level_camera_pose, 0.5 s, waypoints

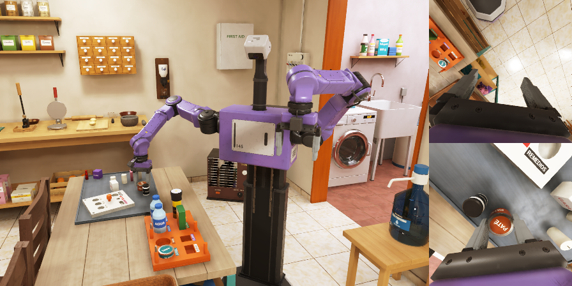R -359 654 1490, 0 100 0, -99 0 15, 51. L 242 303 912, 0 100 0, 90 0 -44, 94. Base. Camera 1534, 0 29 96, 100 0 0
R410664623500600500401500515051 L561576478500600500590500456094 B500500500

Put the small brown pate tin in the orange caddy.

R411649619500600500401500515045
